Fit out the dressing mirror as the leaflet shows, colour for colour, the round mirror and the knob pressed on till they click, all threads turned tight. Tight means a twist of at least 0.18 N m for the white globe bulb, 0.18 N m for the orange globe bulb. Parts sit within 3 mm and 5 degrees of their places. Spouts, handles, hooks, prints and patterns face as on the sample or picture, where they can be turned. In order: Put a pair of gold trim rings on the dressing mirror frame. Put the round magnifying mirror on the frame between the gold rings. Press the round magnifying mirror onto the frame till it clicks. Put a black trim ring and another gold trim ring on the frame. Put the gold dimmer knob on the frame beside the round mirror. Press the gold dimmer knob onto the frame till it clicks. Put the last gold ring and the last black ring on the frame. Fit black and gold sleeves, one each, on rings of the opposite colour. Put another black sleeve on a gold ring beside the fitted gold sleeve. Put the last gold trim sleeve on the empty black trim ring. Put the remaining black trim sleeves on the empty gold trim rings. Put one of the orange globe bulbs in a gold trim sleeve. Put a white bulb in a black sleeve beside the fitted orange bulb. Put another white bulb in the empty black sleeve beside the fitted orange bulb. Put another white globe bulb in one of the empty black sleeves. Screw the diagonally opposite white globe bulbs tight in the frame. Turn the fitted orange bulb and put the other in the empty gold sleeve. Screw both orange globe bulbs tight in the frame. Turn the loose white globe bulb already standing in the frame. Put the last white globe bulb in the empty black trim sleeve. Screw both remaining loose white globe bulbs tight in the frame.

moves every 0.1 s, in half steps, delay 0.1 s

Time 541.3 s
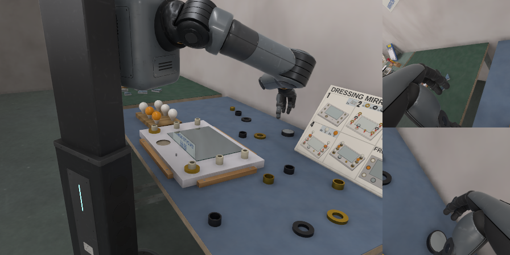C522 R608609556500600500560500580078t517499624i528594625m506594625r487540567e571541452 L446537636500600500480500402068t517496624i527411625m506411625r487460567e393551567

R532542501502504499500
R513524501
hold
R500500500
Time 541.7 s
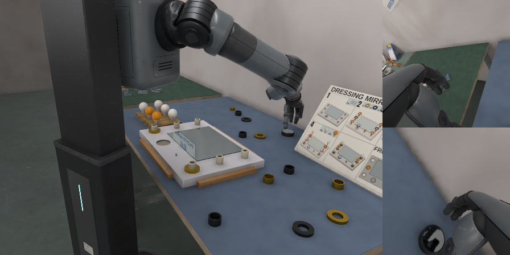C522 R614617556500600500562500579078t517499624i528594625m506594625r487540567e569543455 L446537636500600500480500402068t517496624i527411625m506411625r487460567e393551567

hold
Rt500503500i500497500m500498500
R499514502t500505500i500495500m500495500
R496528501t500505500
